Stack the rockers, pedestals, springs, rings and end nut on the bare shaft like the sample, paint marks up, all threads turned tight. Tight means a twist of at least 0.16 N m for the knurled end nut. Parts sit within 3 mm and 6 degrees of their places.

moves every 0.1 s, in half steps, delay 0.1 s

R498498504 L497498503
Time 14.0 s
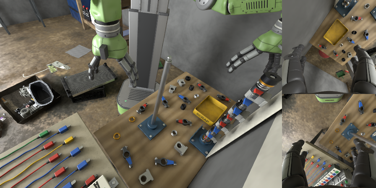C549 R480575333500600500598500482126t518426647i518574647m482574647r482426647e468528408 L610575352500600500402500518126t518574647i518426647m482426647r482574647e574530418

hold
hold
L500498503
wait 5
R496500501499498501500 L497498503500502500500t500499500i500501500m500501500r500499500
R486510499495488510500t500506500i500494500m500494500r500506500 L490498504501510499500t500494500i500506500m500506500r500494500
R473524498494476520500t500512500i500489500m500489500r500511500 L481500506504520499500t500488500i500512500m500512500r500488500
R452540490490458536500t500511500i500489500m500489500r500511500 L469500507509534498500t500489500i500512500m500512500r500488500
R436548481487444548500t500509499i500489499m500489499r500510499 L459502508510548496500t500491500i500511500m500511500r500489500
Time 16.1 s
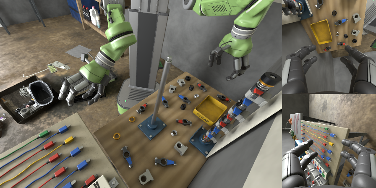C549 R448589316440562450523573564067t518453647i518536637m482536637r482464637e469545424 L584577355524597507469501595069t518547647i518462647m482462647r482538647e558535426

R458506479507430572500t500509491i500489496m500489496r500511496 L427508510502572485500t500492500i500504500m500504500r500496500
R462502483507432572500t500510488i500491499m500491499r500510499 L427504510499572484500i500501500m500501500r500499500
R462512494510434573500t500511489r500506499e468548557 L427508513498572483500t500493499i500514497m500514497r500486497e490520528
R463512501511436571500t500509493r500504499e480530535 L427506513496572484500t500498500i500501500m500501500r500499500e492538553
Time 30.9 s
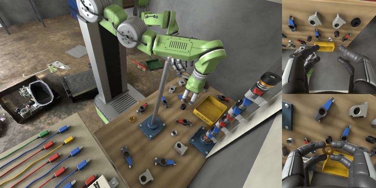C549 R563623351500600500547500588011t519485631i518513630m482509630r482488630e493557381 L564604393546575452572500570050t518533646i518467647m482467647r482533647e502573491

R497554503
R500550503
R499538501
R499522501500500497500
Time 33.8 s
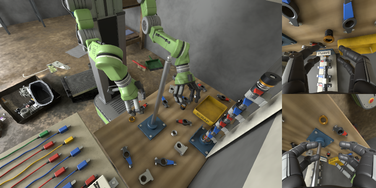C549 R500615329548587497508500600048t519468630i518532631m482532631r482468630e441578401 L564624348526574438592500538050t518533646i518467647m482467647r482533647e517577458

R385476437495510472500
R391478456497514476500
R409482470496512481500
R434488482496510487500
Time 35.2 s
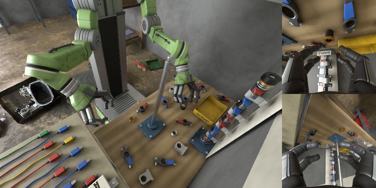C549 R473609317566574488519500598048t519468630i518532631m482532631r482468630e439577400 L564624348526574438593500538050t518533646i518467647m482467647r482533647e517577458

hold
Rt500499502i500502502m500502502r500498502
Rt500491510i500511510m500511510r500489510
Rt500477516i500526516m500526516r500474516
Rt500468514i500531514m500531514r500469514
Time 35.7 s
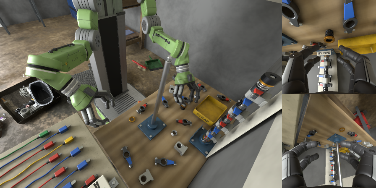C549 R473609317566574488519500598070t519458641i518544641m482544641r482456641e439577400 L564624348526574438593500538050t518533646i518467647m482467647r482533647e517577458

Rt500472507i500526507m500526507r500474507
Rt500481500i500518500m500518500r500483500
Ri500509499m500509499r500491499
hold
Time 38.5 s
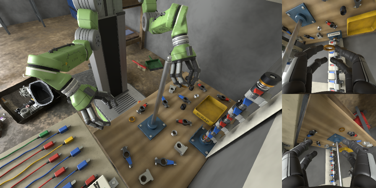C549 R473609317566574488519500598072t519452647i518539647m482541647r482461647e440577400 L547581342525574438593500537026t518521646i518479646m482489644r482511644e517569449

Rt500509500i500495500m500495500r500505500 L447368481
Rt500508500i500496500m500495500r500504500 L444370481
Rt500511500m500496500 L440370479500502500500
Rt500502500i500493499m500493499r500507499 L437378473e480434428
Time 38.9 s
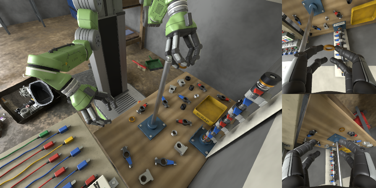C549 R473609317566574488519500598056t519461647i518534647m482535647r482466647e440577400 L538558339525574438593500537026t518521646i518479646m482489644r482511644e516561440

Rt500501500i500499500m500498500r500501500 L436392464500502500500e477432426
Rt500501500i500499500m500499500r500501500 L440416450e476436430
Rt500504500i500502500m500501500r500498500e500508497 L449450436500500500500e477446437
L464480438e484464450
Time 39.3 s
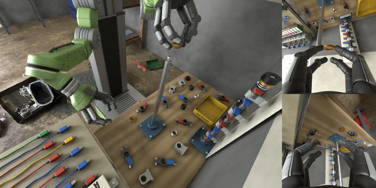C549 R473609317566574488519500598049t519466647i518531647m482531647r482469647e440577400 L524538327525575438593499537026t518521646i518479646m482489644r482511644e510544422

L478498452499498501500e490480466
L490502471e495490483
Le499500493
hold
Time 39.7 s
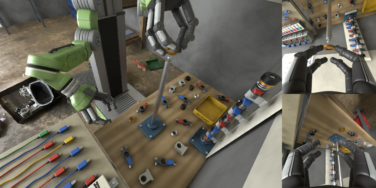C549 R473609317566574488519500598048t519468647i518532646m482532647r482468646e440577400 L521538320525575439593500538026t518521646i518479646m482489644r482511644e508541417

hold
L500498503
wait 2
L501498504
hold
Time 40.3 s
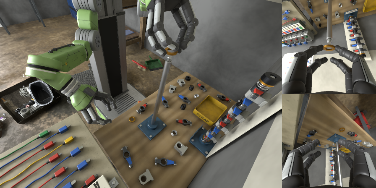C549 R473609317566574488519500598048t519468647i518532646m482532647r482468646e439578400 L521538320525574438593500538026t518521646i518479646m482489644r482511644e509541417

hold
hold
L500508503
L500520503
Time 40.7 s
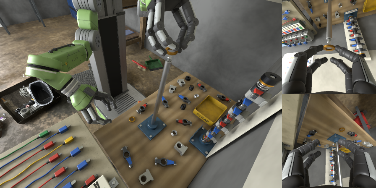C549 R473609317566574488519500598048t519468647i518532646m482532647r482468646e440578400 L521538320525574438593500538026t518521646i518479646m482489644r482511644e509542417

L500526503
L500524503
L500524503
L500526503
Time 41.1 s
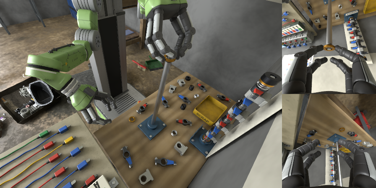C549 R473609317566574488519500598048t519468647i518532646m482532647r482468646e439578400 L521543320525574438593500538026t518521646i518479646m482489644r482511644e509544419

L500536503
L501548504
L501570504
L500592503
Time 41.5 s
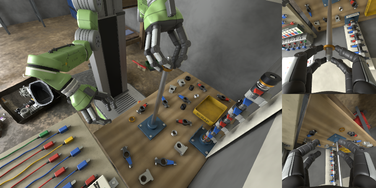C549 R473609317566574488519500598048t519468647i518532646m482532647r482468646e439578400 L521554320525574438593500538026t518521646i518479646m482489644r482511644e509551423

L500614503
L500622503
L498628504
L498628504
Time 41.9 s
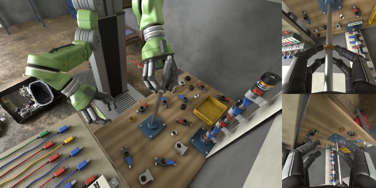C549 R473609317566574488519500598048t519468647i518532646m482532647r482468646e439578400 L521579320525575438593500538026t518521646i518479646m482489644r482511644e509561430

L500630503
L501630504
L501626504
L500622503
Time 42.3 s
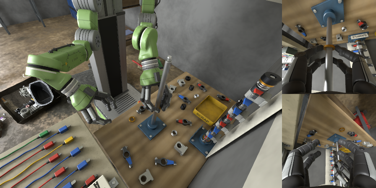C549 R473609317566574488519500598048t519468647i518532646m482532647r482468646e440578400 L521603320525575439593500538026t518521646i518479646m482489644r482511644e510567434

L500604503
L498584504
L500556503
L500536503
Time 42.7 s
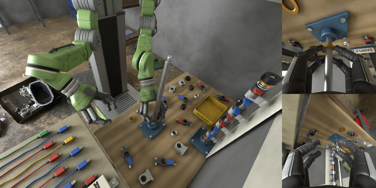C549 R473609317566574488519500598048t519468647i518532646m482532647r482468646e440578400 L521624320525575438593500538026t518521646i518479646m482489644r482511644e510572436

L500516503
hold
hold
Lt500495499i500508498
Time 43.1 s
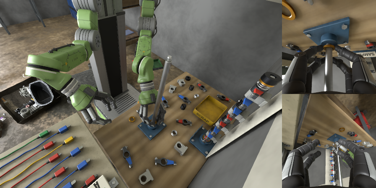C549 R473609317566574488519500598048t519468647i518532646m482532647r482468646e439578400 L521627320525574438593500538026t518521646i518479646m482489644r482511644e510572436

L501496501t500498499i500503499
Lt500501500i500499500m500499500r500501500
L500494503t500501500i500499500m500498500r500502500
L499480501t500502500i500498500m500497500r500503500
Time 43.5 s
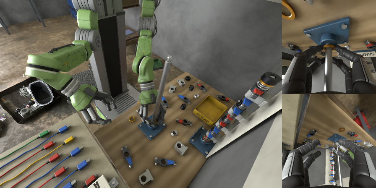C549 R473609317566574488519500598048t519468647i518532646m482532647r482468646e439578400 L521627320525574438593500538029t518522647i518477647m482489644r482511644e510572436

L498464504500502500500t500502500i500498500m500497500r500503500
L491456522499508499500t500505500i500495500m500492501r500508501
L484462547499514499500t500509500i500492500m500485502r500515502
L487474569497518500500t500506500m500485502r500515502
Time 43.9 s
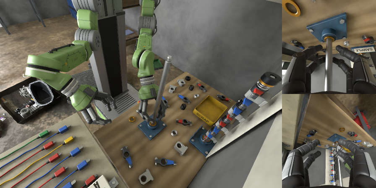C549 R473609317566574488519500598048t519468647i518532646m482532647r482468646e440578400 L520621323523574437594500534036t518526647i518474647m482483644r482517644e510572438

L503484577497516500500i500496500m500489502r500511502
L533500568t500501500m500494501r500506501
L560514548500500500500
L580524516500494500500
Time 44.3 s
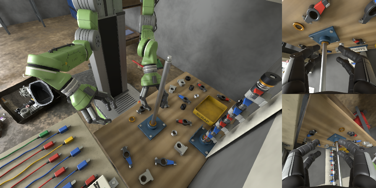C549 R473609317566574488519500598048t519468647i518532646m482532647r482468646e439578400 L522618337518573434597500526047t518531647i518469647m482470646r482530646e511576454

L586526484500492500500
L582524441500492500500
L569524412501492499500r500501500
L549522403501490499500
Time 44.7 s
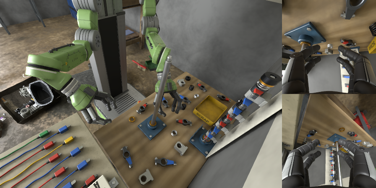C549 R473609317566574488519500598048t519468647i518532646m482532647r482468646e439578400 L541625327521574436595500531047t518532647i518469647m482469646r482531646e516574443

L530520412503488500500
L515514434500490500500
L506508459500494500500
L501504483
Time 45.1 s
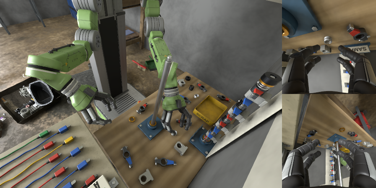C549 R473610317566574488519500598048t519468647i518532646m482532647r482468646e440578400 L546629312525574438593500537047t518532647i518469647m482469646r482531646e519568427

hold
hold
hold
L500510503t500497500i500503500m500502500r500498500
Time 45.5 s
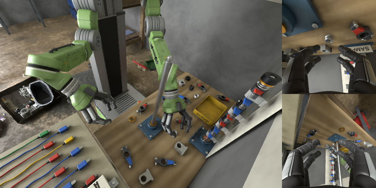C549 R473609317566574488519500598048t519468647i518532646m482532647r482468646e440578400 L546628312525574438593500538047t518532647i518469647m482469646r482531646e519568426

L500522503t500491500i500509500m500508500r500492500
L500526503t500488500i500512500m500511500r500489500
L499520501497498500500t500488500i500512500m500511500r500489500
L500518503t500495500i500506500m500504500r500490500
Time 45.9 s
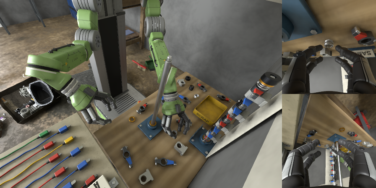C549 R473609317566574488519500598048t519468647i518532646m482532647r482468646e439578400 L546633311525574438593500538028t518522647i518478647m482477646r482524646e519568425

L500514503500500500500t500496500i500505500m500504500r500496500
L500506503t500498499i500503499m500501500r500499500
L500504503t500493498i500509497m500507498r500495498
Lt500489496i500515495m500513496r500489496
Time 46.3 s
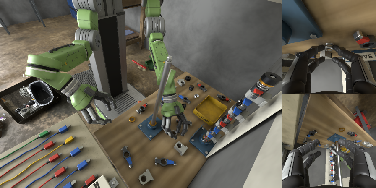C549 R473609317566574488519500598048t519468647i518532646m482532647r482468646e439578400 L546635311526574438593500538022t518519647i518481647m482481646r482518646e519568424

Lt500487495i500518493m500515494r500486494
hold
Lt500487495i500519493
L501500504m500504499r500496499
L501484507
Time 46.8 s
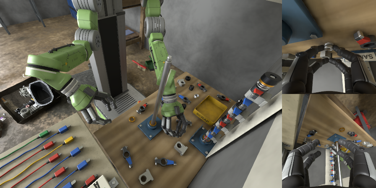C549 R473609317566574488519500598048t519468647i518532646m482532647r482468646e439578400 L546635311525574438593500538019t518517646i518482646m482494642r482507642e519568424

L500462508
L498428510500502500500t500489497i500516495m500502500r500498500
L497402514500504500500t500491497i500514495m500499500r500500501
L498380521500504500500t500490497i500515495m500501500r500499500
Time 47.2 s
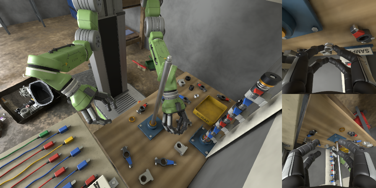C549 R473609317566574488519500598048t519468647i518532646m482532647r482468646e440578400 L546628313525574438593500538019t518517647i518482647m482494643r482507643e518568427

L496366525500504500500t500491497i500514496m500499500r500500499
Re500498500 L496360528500506500500t500492497i500512496m500498500r500502500e501490516
L495358530500506500500t500494497i500509497m500496501r500504501
L495358530500506500500t500494498m500496502r500505502
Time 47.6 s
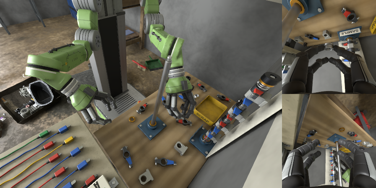C549 R473609317566574488519500598048t519468647i518532646m482532647r482468646e439577400 L545602317523574437594500534020t518517647i518481647m482492643r482508643e518567432

L493358528t500493498i500510497m500498501r500502501
L490358528501504501500t500490497i500515495m500504499r500496499
L488358528t500488496i500517494m500507497r500493497
L485356522t500489496i500516494m500505498r500495498
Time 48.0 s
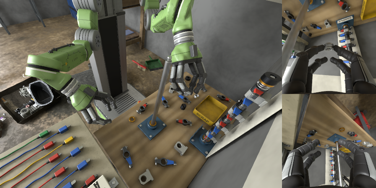C549 R473609317566574488519500598048t519468647i518532646m482532647r482468646e439577400 L543573323521574436595500531020t518517647i518482647m482490644r482510644e518560432

L477360513t500491497i500513496m500500499r500500499
L462374503501498499500t500493497i500510496m500497501r500503501
L447396492501494499500t500494498i500509497m500495502r500505502
L430434483501492501500t500495498i500508497m500495502r500505502
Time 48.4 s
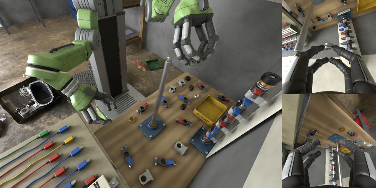C549 R473609317566574488519500598048t519468647i518532646m482532647r482468646e439577400 L538545326521574436595500531020t518517647i518482647m482492643r482508643e518548425

L422464477501490501500i500507498m500496502r500504502
L434488482500492500500
L454498488t500494498i500508498
L478502496499498501500m500501500r500499500
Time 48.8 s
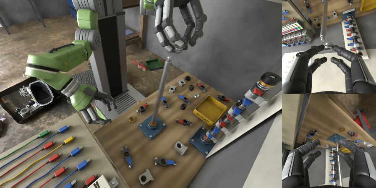C549 R473609317566574488519500598048t519468647i518532646m482532647r482468646e440577400 L523536321525575438593500537020t518518647i518481647m482487645r482513645e509539418

hold
Lr500500499
hold
L500500503t500495498m500499500r500501500
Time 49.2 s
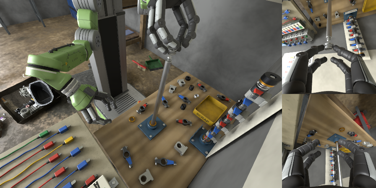C549 R473609317566574488519500598048t519468647i518532646m482532647r482468646e440577400 L521537320525575438593500538020t518518647i518481647m482488645r482512645e509539418

L499510501
L500520500t500494498
L501526501499500499500i500509497m500501499r500499500
L501526504t500493498i500510497m500502499r500498500
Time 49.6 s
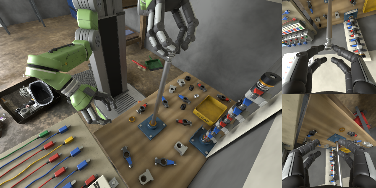C549 R473609317566574488519500598048t519468647i518532646m482532647r482468646e440577400 L521539320525575438593500538020t518518647i518481647m482487645r482513645e509542419

L500530503r500498499
Re500498500 L500536503e500526506
L500556503500500500500t500494498
L500580503i500509497m500499500r500501500
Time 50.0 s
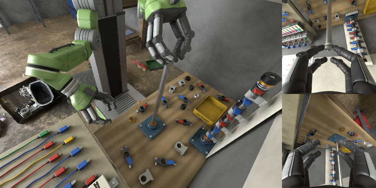C549 R473609317566574488519500598048t519468647i518532646m482532647r482468646e440577400 L521545320525574438593500538020t518517647i518481647m482489644r482511644e509545420

L501606501
L500624503t500495498r500502501
L500636503
L500638503t500494498i500510497r500500501
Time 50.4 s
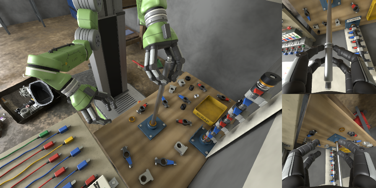C549 R473609317566574488519500598048t519468647i518532646m482532647r482468646e440577400 L521570320525575438593500538020t518517647i518481647m482488644r482512644e509559428

L501640504t500492497i500512496m500503499r500497499
L501636504t500491497i500513496m500505499r500495498
L500638503t500490496i500515494m500506498r500494497
L500632503t500489496i500517494m500505498r500494498
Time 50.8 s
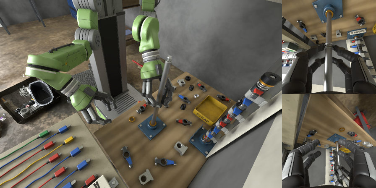C549 R473609317566574488519500598048t519468647i518532646m482532647r482468646e440577400 L521595320526575439593500538020t518517647i518481647m482490644r482510644e510566434

L500616503m500504498
L500596503t500489496
L500566503t500490496i500515494m500501499r500499499
L500540503t500491497i500514495m500501500r500501500
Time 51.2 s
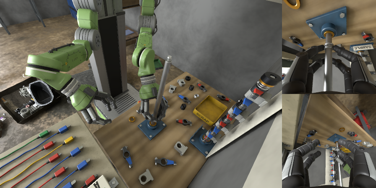C549 R473609317566574488519500598048t519468647i518532646m482532647r482468646e440577400 L521620320526575438592500538019t518517647i518482647m482493643r482507643e510571436

L500518503i500513495m500499500
Lt500493498i500510497m500496502r500504502
Lt500495499i500507498m500494502r500506502
hold
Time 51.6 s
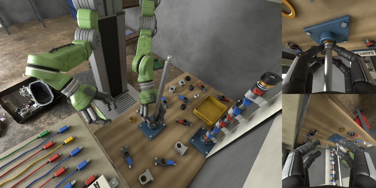C549 R473609317566574488519500598048t519468647i518532646m482532647r482468646e440577400 L521626320526574438593500538020t518517647i518482647m482492643r482508643e510572436

Lt500496499i500506499m500498501r500502501
Lt500499500i500502500m500502500r500498500
L501496501t500501500i500500499m500503499r500497499
Li500499500m500501499r500499499
R500500500 L500494503t500502499i500498499m500499499r500501499
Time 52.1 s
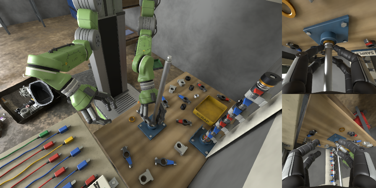C549 R473609317566574488519500598048t519468647i518532646m482532647r482468646e440577400 L521626320525574438593500538022t518518648i518480647m482489645r482511644e510572436

R502508496500508503500 L499480501t500503500i500498500m500497500r500503500
R503520489500518506500 L498464504t500506500i500495500m500492501r500508501
R508536482502532509500 L492456521t500510500i500490500m500485502r500515502
R516550477505542514500 L485456546500498500500t500514499i500486499m500480502r500520502
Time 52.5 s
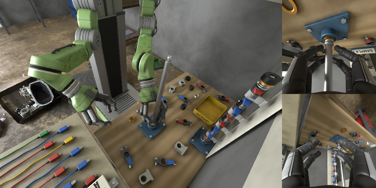C549 R473612316564576484524500597048t519468647i518532646m482532647r482468646e440578401 L521622320525574438593500538028t518522647i518478647m482487644r482514644e510571436

R536560483508546520500 L486460573500492500500t500515500i500484500m500478502r500521502
R558558492510546523500 L495468592500484500500t500510500i500489500r500515501
R584546515512538525500 L517482604500474500500i500494500r500509500
R602528537513526523500 L544496606500464500500r500504500
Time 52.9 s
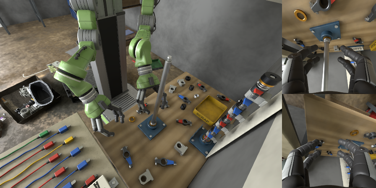C549 R482625311544585472555499583048t519468647i518532646m482532647r482468646e440579404 L519614336530574440590500544062t518539647i518461647m482462647r482537647e509574452

R612508560513512520500 L564504604500460500500
R610490575511504515500 L575506602501458499500m500499500
R600474590507502507500 L580510601501456499500
R585462598503504500500 L581514599501454499500
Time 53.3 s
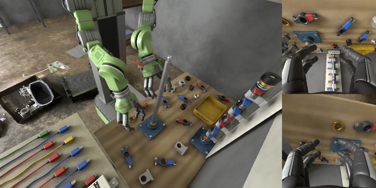C549 R504626324529593476563501578048t519468647i518532646m482532647r482468646e441578402 L533614357545574450574500567064t518540647i518460647m482461647r482539647e511575466

R573456593496504493500 L580518595500454500500
R568456576491504487500 L577524589500454500500
R575468545488498481500 L566536575501460499500
R590482512487490480500 L555546553501468499500
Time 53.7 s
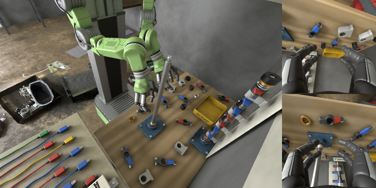C549 R518619340531590471565501576048t519468647i518532646m482532647r482468646e439577405 L547618374556575464553501585064t518540647i518460647m482460647r482540647e512575474

R605498481487482480500 L536544527501482499500
R615512462487476480500 L519536509501490499500
R615522454488472481500 L507520502
R609528450489472483500
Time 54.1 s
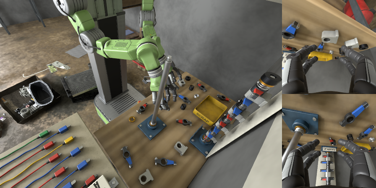C549 R539618338547582467557500582048t519468647i518532646m482532647r482468646e446578400 L555626382561575474539500592064t518540647i518460647m482460647r482540647e511576475

R591532454492476486500
R571536462495482488500
R543534473496488493500
R522530485
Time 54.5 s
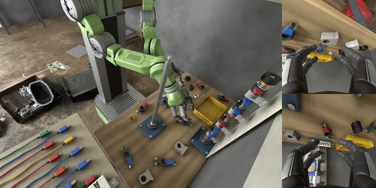C549 R560625329559576472542500591048t519468647i518532646m482532647r482468646e459578391 L556627382562575475539500592064t518540647i518460647m482460647r482540647e511576475

R507518493
hold
hold
hold
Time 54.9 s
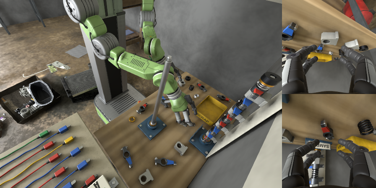C549 R563629328561575473540501592048t519468647i518532646m482532647r482468646e462578388 L556627382562575475539500592064t518540647i518460647m482460647r482540647e511576475

hold
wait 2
R497498500
hold
hold
